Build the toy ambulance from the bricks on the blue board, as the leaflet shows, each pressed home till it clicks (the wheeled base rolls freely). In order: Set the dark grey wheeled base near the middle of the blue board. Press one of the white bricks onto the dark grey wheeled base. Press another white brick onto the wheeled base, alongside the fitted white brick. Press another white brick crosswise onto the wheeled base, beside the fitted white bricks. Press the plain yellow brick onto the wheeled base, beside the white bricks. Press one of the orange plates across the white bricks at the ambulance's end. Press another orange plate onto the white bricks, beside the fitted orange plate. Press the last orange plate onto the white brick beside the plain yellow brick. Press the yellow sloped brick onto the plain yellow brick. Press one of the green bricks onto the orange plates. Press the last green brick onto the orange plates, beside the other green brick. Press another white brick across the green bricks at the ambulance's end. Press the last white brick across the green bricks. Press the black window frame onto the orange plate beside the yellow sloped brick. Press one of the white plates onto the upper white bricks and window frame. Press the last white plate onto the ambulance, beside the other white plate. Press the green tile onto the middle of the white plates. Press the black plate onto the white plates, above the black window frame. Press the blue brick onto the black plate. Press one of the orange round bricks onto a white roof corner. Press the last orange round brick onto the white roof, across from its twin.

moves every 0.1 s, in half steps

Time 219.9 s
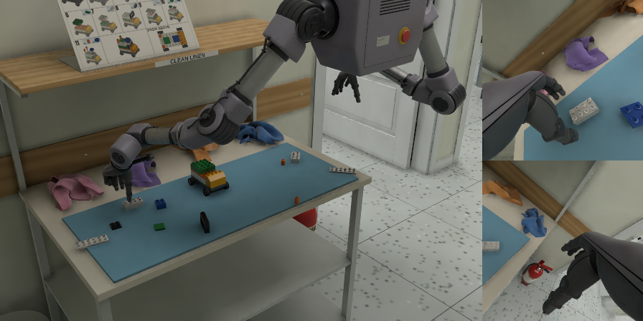C527 R600677737500600500440500580096t515488623i526605624m505606625r484606622l460602603e667652660 L403719627500600500553500415073t515497624i524409625m505409625r489460566l473463559e484640579

L520516514t500493500i499506500m500506500
L525526517t500494500i499509500m500509500
L520528514t500494500i500505500m500505500
L513532508t500495500i500505500m500505500
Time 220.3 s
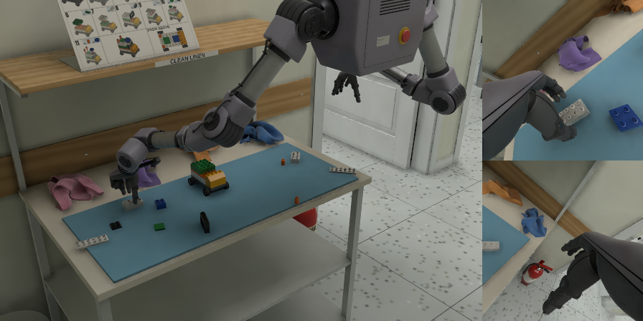C527 R600677737500600500440500580096t515488623i526605624m505606625r484606622l460602603e667652660 L408724630500600500553500415058t515490624i524417625m505416625r489460566l473463559e487643580

L507530505t500499500i500501500m500501500
L504526503t500490500i500506500m500505499r500500499l500500499
L502520502t500499500i500501500m500501500r500500501l500499500
L500512502t500495500i500503500m500503500r500501500
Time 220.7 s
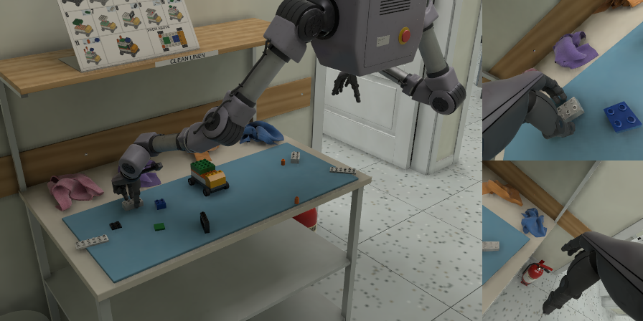C527 R600677737500600500440500580096t515488623i526605624m505606625r484606622l460602603e667652660 L408729630500600500553500415048t515484624i523421625m505420625r489460565l473462559e487644584

L500504500t500502500i500499500m500500501r500500501l500500501
hold
hold
L498500498t500498500i500502500m500502500
